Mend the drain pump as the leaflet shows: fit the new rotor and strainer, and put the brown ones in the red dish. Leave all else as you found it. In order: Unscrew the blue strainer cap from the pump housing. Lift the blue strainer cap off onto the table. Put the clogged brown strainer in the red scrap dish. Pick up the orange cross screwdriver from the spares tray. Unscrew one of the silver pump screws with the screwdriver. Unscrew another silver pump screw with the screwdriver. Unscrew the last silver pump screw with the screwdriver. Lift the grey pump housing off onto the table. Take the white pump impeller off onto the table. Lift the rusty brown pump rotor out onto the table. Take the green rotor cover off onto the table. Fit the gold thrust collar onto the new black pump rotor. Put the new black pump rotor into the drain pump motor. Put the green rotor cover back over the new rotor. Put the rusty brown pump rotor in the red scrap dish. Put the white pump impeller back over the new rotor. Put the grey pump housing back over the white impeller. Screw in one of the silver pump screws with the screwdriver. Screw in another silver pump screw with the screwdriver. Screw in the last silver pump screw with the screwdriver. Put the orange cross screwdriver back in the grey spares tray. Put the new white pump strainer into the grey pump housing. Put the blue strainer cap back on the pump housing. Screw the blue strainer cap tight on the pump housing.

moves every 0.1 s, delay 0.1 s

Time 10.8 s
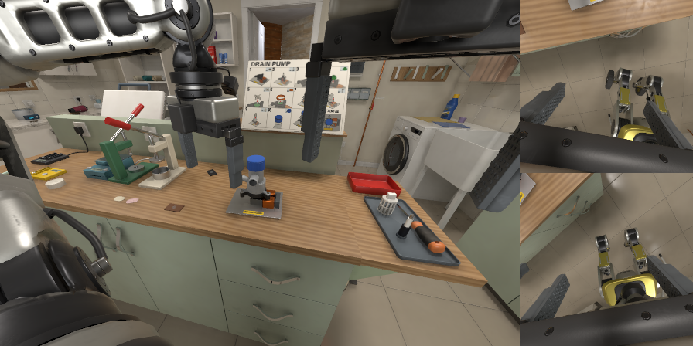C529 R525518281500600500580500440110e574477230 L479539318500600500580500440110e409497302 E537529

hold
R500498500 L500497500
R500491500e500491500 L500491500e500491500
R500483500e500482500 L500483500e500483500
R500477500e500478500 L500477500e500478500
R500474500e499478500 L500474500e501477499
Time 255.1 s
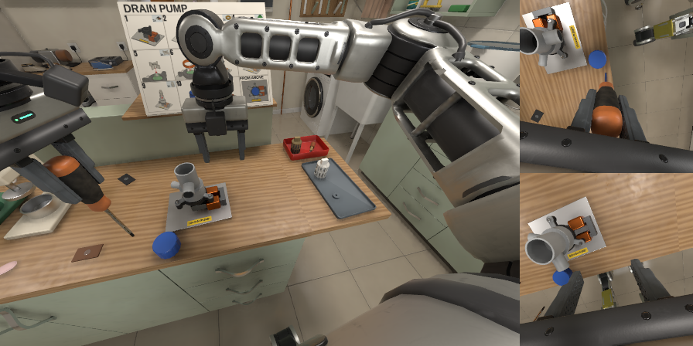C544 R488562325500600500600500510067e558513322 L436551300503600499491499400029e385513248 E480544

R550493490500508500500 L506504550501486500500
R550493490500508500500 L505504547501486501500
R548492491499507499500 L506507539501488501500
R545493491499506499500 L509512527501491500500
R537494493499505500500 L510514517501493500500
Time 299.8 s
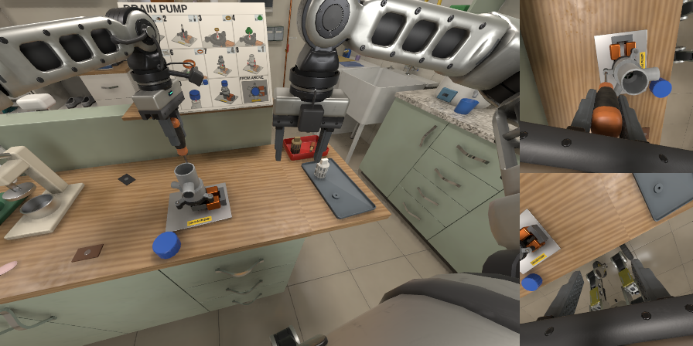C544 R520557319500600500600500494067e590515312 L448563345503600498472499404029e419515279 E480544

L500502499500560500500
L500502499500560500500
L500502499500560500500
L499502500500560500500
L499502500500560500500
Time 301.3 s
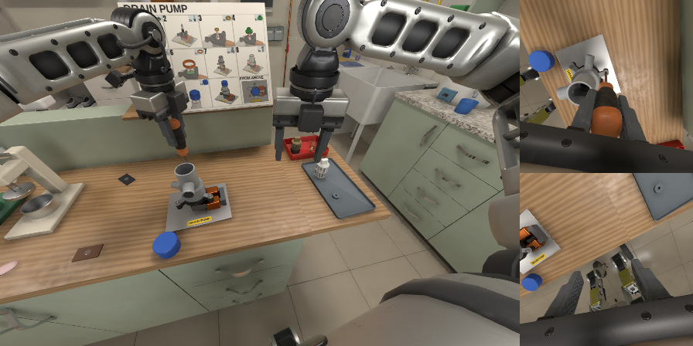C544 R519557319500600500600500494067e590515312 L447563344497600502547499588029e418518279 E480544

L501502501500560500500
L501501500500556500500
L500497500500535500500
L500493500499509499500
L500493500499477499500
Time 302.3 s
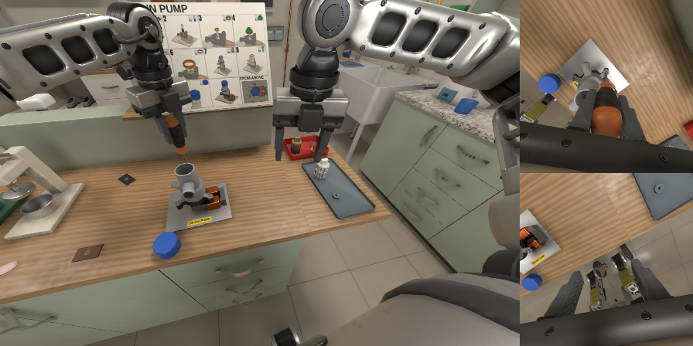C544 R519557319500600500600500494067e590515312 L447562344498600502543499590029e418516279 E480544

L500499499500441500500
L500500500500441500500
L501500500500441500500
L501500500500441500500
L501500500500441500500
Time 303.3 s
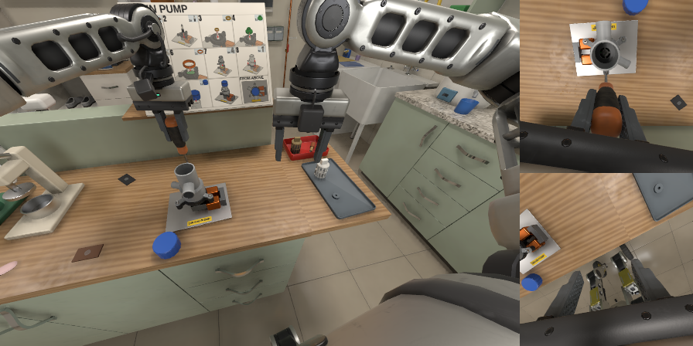C544 R519557319500600500600500494067e590515312 L448562344501600497406500467029e420515280 E480544

L501499501500441500500
L501499501500441500500
L500500501500441500500
L499500500500441500500
L499500500500441500500e497492497
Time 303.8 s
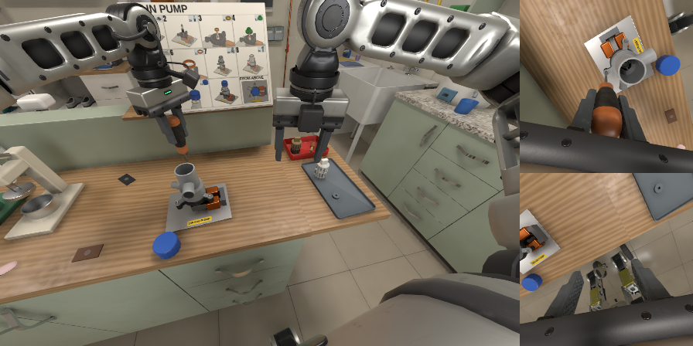C544 R520557319500600500600500494067e590515312 L448562345503600499477500403029e419514279 E480544

L500500501500445500500
R500500500 L500503500499466500500
L500507500499488500500
L500506500500498500500
hold
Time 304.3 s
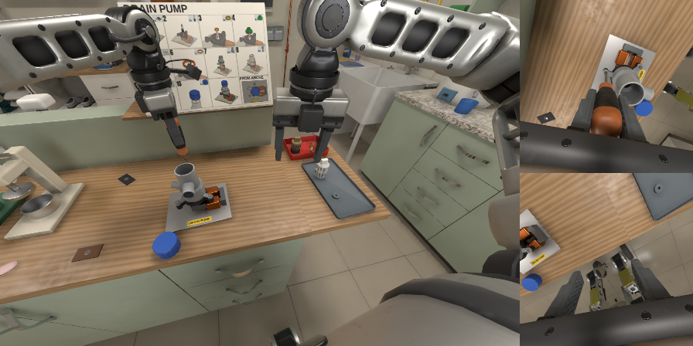C544 R519557319500600500600500494067e590515312 L448563345503600501540500408029e418513278 E480544

hold
hold
L500503500500525500500
L500502499500550500500
L500502499500559500500
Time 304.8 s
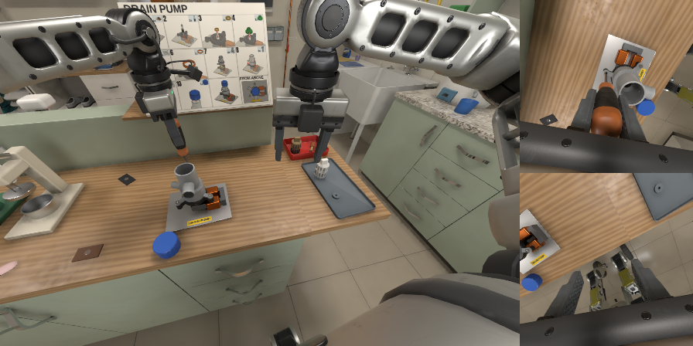C544 R519557319500600500600500494067e590515312 L448563345503600500505500400029e418514278 E480544

L500502500500560500500
L500502500500560501500
L500502499500560501500
L499502499500560500500
L499502500500561500500
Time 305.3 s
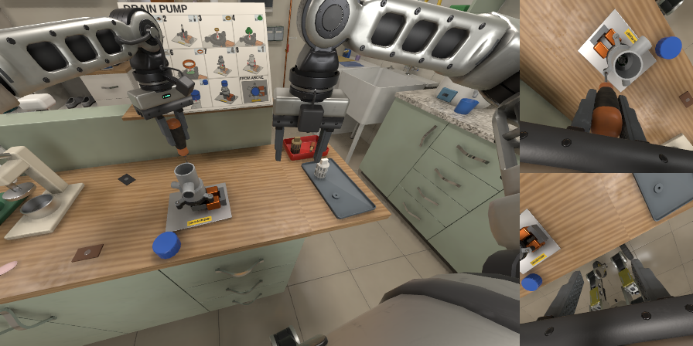C544 R519557319500600500600500494067e590515312 L448563344501600497413500451029e420515279 E480544

L499502500500561500500
L499502500500560500500
L499502500500560500500
L499502500500560500500
L499502501500560500500
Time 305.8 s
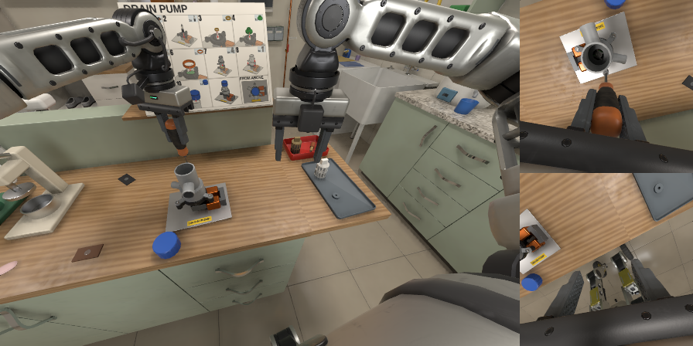C544 R519557319500600500600500494067e590515312 L448563344498600497412500548029e420516280 E480544

L500502501500560500500
L500502501500560500500
L500502501500560499500
L500502501500561499500
L500502501500561499500
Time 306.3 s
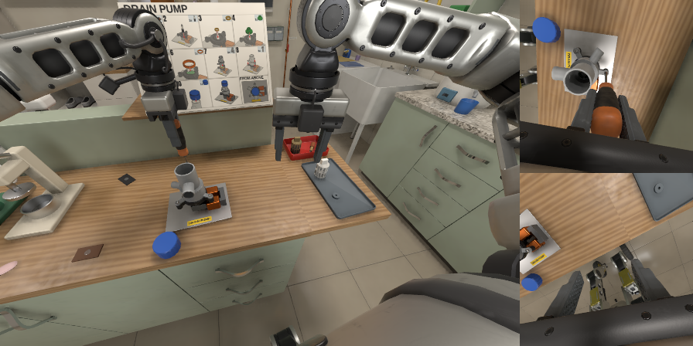C544 R519557319500600500600500494067e590515312 L447563344496600501504499600029e418517279 E480544

L500502501500560500500
L501502501500560500500
L501502501499560500500
L501501501499556500500
L500497500500536499500
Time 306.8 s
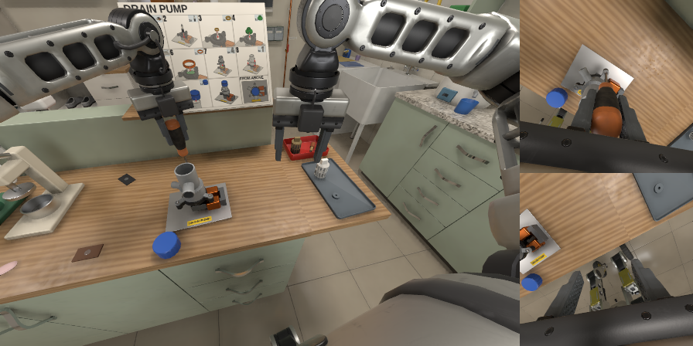C544 R519557319500600500600500494067e590515312 L447563345499600503592500540029e417518279 E480544

L500493500500509499500
L500493499500477500500
L500497499500453500500
L500501500500443500500
L499502500500441500500
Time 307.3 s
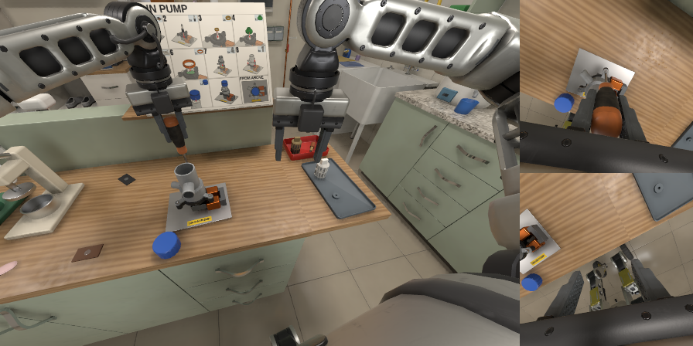C544 R519557319500600500600500494067e590515312 L447561345498600503570499571029e418517279 E480544

L500501499500441500500
L501500499500441500500
L501500499500441500500
L500500499500441500500e503495500
L500500500500441500500
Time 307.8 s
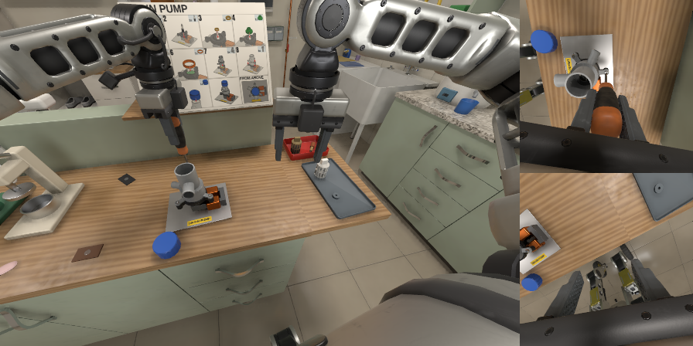C544 R519557319500600500600500494067e590515312 L448562344497600499477500597029e420516279 E480544

L501499500501441500500
L501500500501441500500
L501500500500441500500
L501500500500441500500
L501499500500441500500
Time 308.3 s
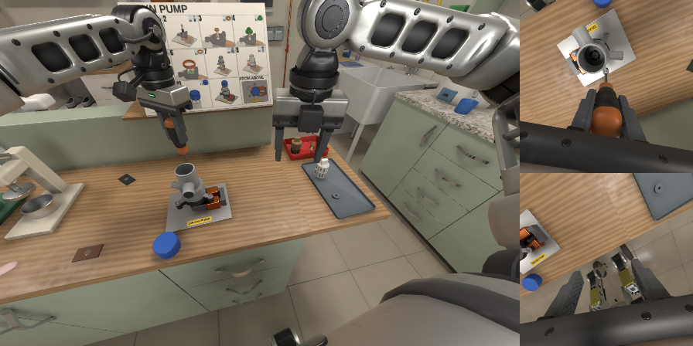C544 R519557319500600500600500494067e590515312 L448562344499600497403500522029e421515280 E480544

L500499500500441500500
L500499501500441500500
L500500501500441500500
L500500500500441500500
L500500500500441500500
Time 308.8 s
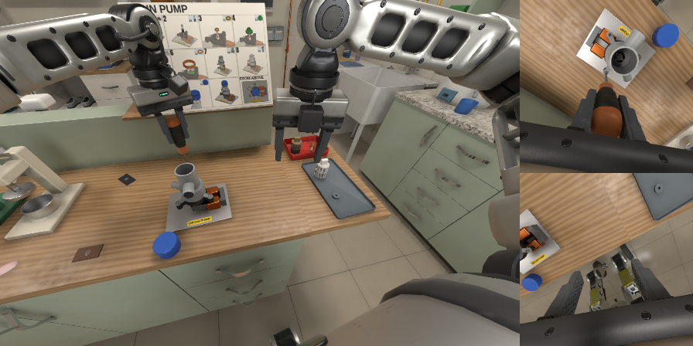C544 R519557319500600500600500494067e590515312 L448562344502600498437500422029e420514279 E480544

L500500501500441500500
L500500501500441500500
L500500500500445500500
L499503500500466500500
L500507500500492500500
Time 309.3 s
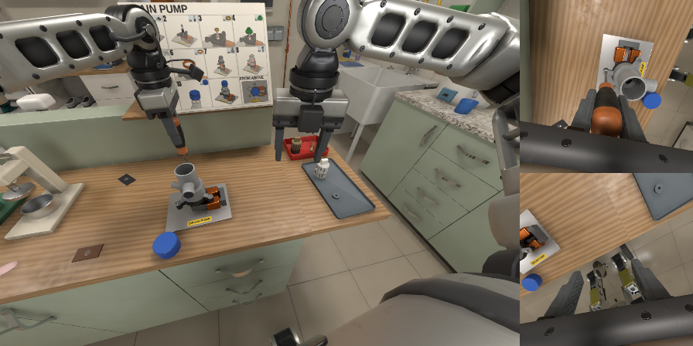C544 R519557319500600500600500494067e590515312 L448562345503600501536500407029e418513278 E480544

L500506500500523500500
L500502499500547500500
L500502499499558500500
L500502500499560500500
L500502499500560500500
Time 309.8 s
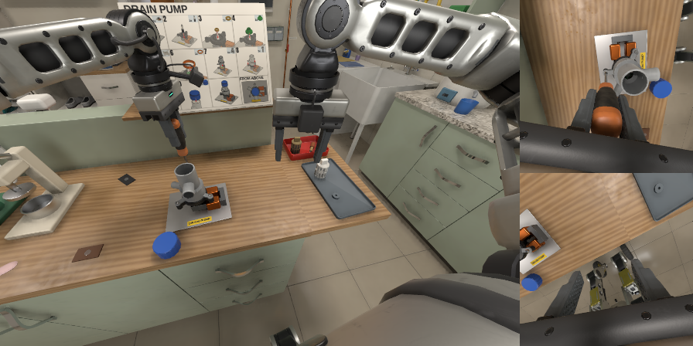C544 R519557319500600500600500494067e590515312 L448563345503600499472500404029e419515279 E480544

L500502499500560500500
L500502499500560500500
L499502499500560500500
L499502500500560500500
L499502500500560500500
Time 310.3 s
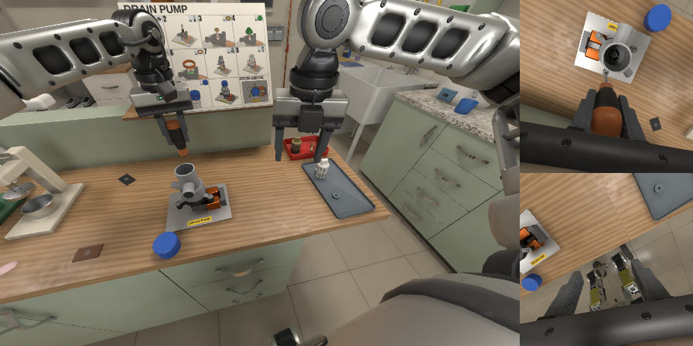C544 R519557319500600500600500494067e590515312 L448563344500600497401500483029e420516280 E480544

L500502500500560500500
L499502500500560500500
L499502500500560500500
L499502501500560500500
L500502501500560500500
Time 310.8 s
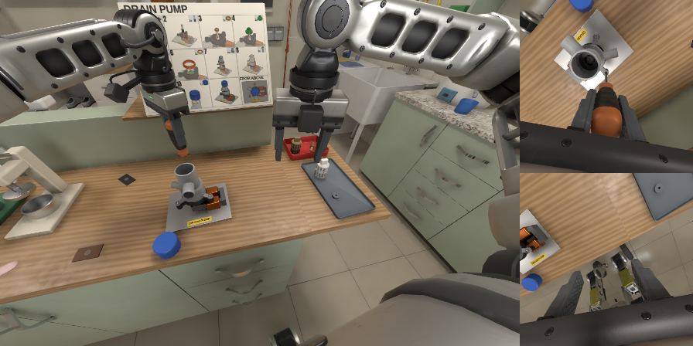C544 R519557319500600500600500494067e590515312 L447563344497600499441499581029e419517280 E480544

L500502501500560500500
L500502501500561499500
L500502501499560499500
L500502501499560500500
L501502501500560500500
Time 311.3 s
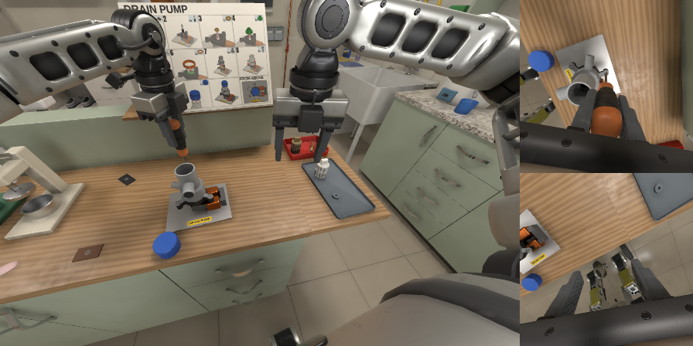C544 R519557319500600500600500494067e590515312 L447563345497600502547500588029e418518279 E480544

L501502500500560499500
L501502500499556500500
L501502500499536500500
L500502500
hold
